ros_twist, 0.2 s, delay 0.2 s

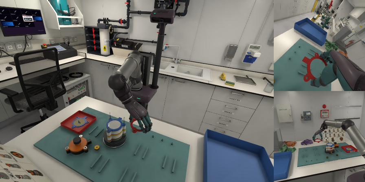R 619 292 207, -5 1 -100, 7 100 0, 83, tips 15 1 125, 21 99 126, 4 99 125, -13 95 121, -28 95 107. Base. Camera 1087 473 661, -81 -35 -47, -43 90 6

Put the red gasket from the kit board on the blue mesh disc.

twist: {linear: {x: 0.007, y: -0.238, z: 0.016}, angular: {x: -0.02, y: 0.04, z: 0.09}}
gripper: {position: 0.068}
thumb: {thumb_x: 0.000, thumb_y: 0.000, thumb_z: 0.000}
index: {index_x: 0.000, index_y: 0.000, index_z: 0.000}
middle: {middle_x: 0.000, middle_y: 0.000, middle_z: 0.000}
ring: {ring_x: 0.000, ring_y: 0.000, ring_z: 0.000}
little: {little_x: 0.000, little_y: 0.000, little_z: 0.000}
cmd_vel: {linear: {x: 0.000, y: 0.000}, angular: {z: 0.00}}
